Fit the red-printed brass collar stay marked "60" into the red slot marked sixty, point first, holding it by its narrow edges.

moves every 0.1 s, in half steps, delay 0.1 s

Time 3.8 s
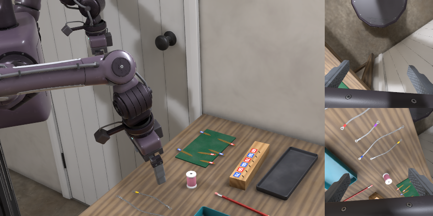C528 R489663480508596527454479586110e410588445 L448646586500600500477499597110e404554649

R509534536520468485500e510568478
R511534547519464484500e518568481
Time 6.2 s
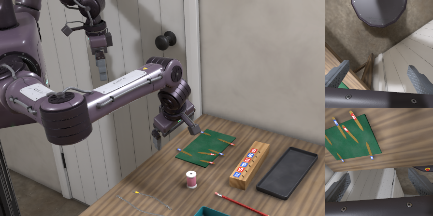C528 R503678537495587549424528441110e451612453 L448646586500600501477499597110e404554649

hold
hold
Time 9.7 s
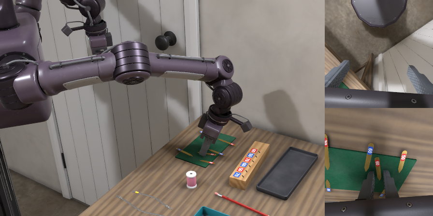C528 R525701547468594512466500406016e479608512 L448646586500600501477499597110e404554649

hold
hold
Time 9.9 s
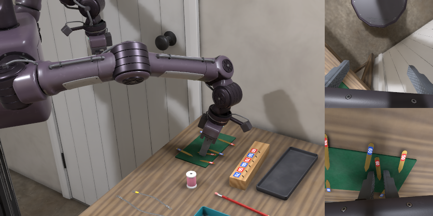C528 R525701547468594511466500406016e479608512 L448646586500600501477499597110e404554649

hold
hold
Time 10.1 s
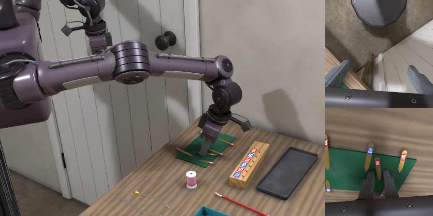C528 R525701547468594511466500406015e479608512 L448646586500600501477499597110e404554649

hold
R496502499500502500500
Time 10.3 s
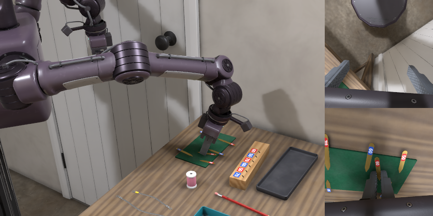C528 R525701547468594511466500406007e479608512 L448646586500600500477499597110e404554649

R499502494500508500500
R504502488500518500500
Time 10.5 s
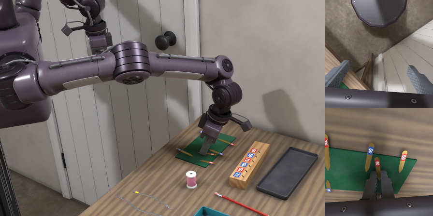C528 R525701547468594511466500406007e479608512 L448646586500600500477499597110e404554649

R514502483500526500500
R520502482500530500500
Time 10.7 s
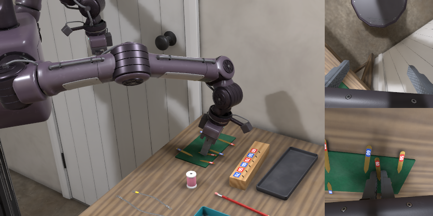C528 R525701547469594513462500407007e479609510 L448646586500600500477499597110e404554649

R517502485500528500500
R511502488500522500510
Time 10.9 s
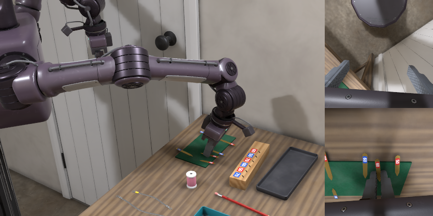C528 R528701544470594517450500413007e480610509 L448646586500600501477499597110e404554649

R505502493500512500509
hold
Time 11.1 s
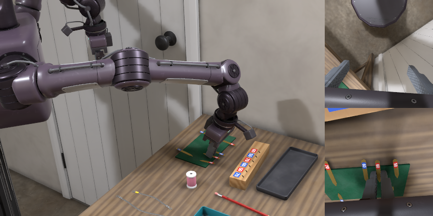C528 R530701543472594520443500418007e480611507 L448646586500600501477499597110e404554649

hold
hold
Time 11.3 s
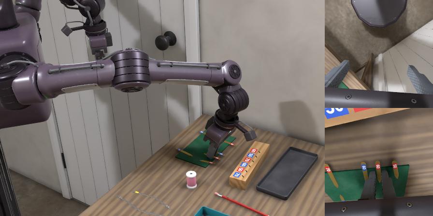C528 R531701543472594520441500419016e480611507 L448646586500600501477499597110e404554649

hold
hold
R502500494
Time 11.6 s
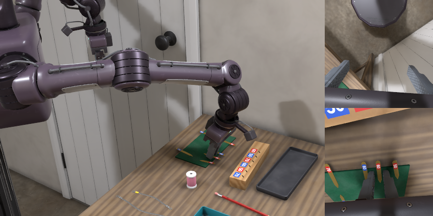C528 R530701543472594520441500419016e480611507 L448646586500600501477499597110e404554649

R510498490
R515498486
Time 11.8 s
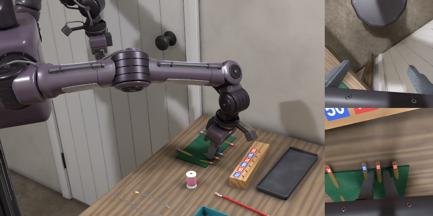C528 R531701542472594520441500419016e480611507 L448646586500600501477499597110e404554649

R512498489
hold
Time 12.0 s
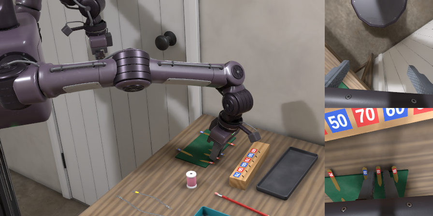C528 R533701541472594520441500419016e480612510 L448646586500600501477499597110e404554649

R497496501
hold
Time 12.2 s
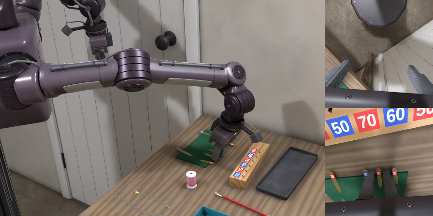C528 R534701540472594520441500419016e480613511 L448646586500600501477499597110e404554649

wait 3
R496498499
R494498498
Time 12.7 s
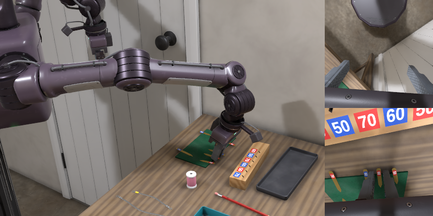C528 R534701540472594520441500419016e480613511 L448646586500600501477499597110e404554649

hold
R494498501
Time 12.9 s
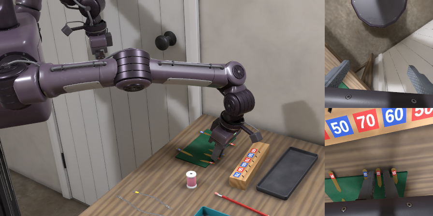C528 R534701540472594520441500419016e480613511 L448646586500600501477499597110e404554649

hold
hold
R497502501
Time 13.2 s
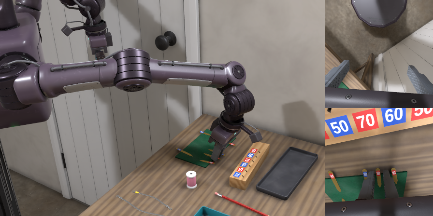C528 R534701540472594520441500419016e480612511 L448646586500600501477499597110e404554649

R497504501
R497504501
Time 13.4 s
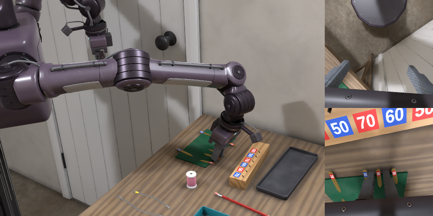C528 R534701540472594520441500419016e480613511 L448646586500600501477499597110e404554649

R497502501500502500484
hold
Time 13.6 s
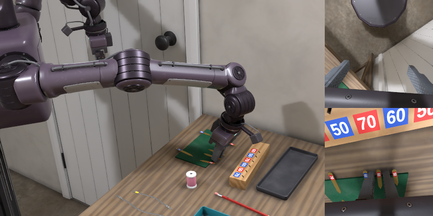C528 R534702540472594520441500419016e480613511 L448646586500600501477499597110e404554649

hold
hold
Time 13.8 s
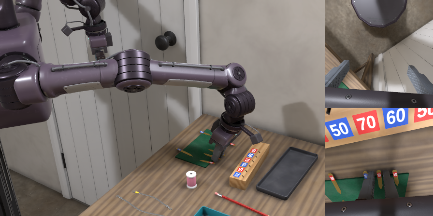C528 R534702540472594520441500419016e480613511 L448646586500600501477499597110e404554649

hold
hold
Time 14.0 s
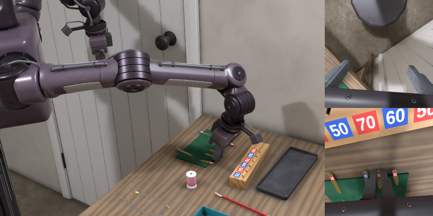C528 R534702540472594520441500419007e480613511 L448646586500600501477499597110e404554649

hold
R496492499
R497484501499500497500
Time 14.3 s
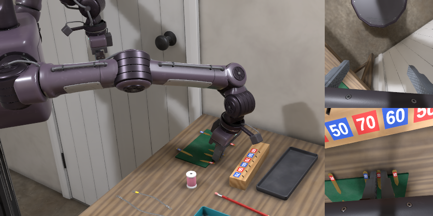C528 R534702540472594520441500419007e480613511 L448646586500600501477499597110e404554649

R500472500499498494500
R506460499498494489500
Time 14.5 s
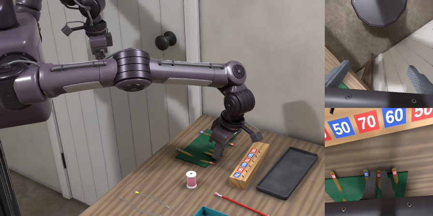C528 R534700540473594520441500419007e480612511 L448646586500600501477499597110e404554649

R515454496495486472500
R523450494492480455500
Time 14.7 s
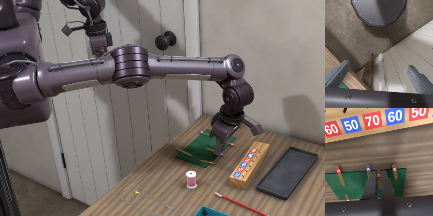C528 R536695540479596518444503417007e479609508 L448646586500600500477499597110e404554649

R529454493490478447500
R531462494490476447500
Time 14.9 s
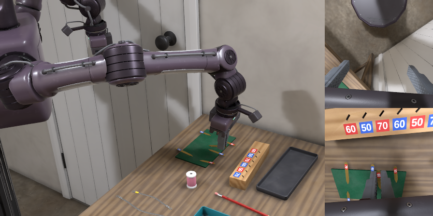C528 R539690539496599514452510413007e477604498 L448646586500600500477499597110e404554649

R531470497490476447500e474472446
R531474497492478445500
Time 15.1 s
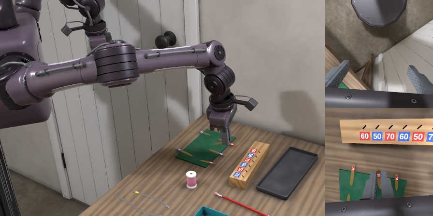C528 R543687538515598511463515408007e474600490 L448646586500600501477499597110e404554649

R529478496492478445500
R529482496490476447500e479516449
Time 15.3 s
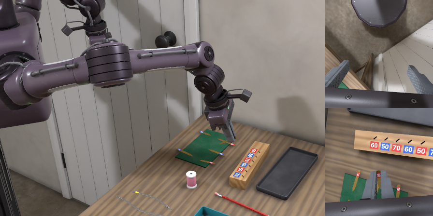C528 R546684538534594510475519405007e471597484 L448646586500600500477499597110e404554649

R532482496489476446500e481526450
R532486493489478446500e479536449
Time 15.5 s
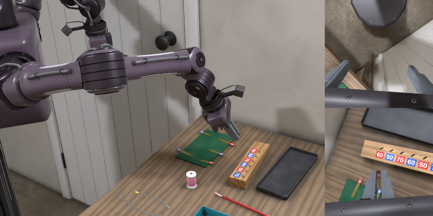C528 R550682538551585510488519403007e468598478 L448646586500600501477499597110e404554649

R533486494490476447500e478540451
R535488495492476445500e477548452
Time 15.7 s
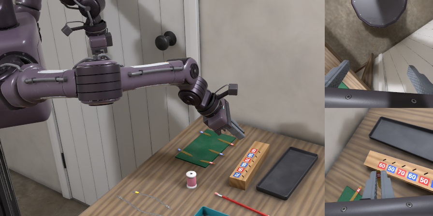C528 R554681537566574512500516401007e466602472 L448646586500600500477499597110e404554649

R537490496492476445500e478554458
R535494495490476447500e481558467
